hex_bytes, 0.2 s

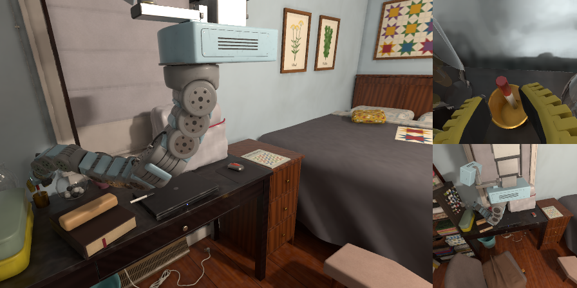R -824 494 921, -62 69 38, 52 0 85, 34. Base. Camera 596, -1 32 95, 100 3 0

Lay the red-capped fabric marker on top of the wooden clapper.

8237FE8CA800800800A45800800800
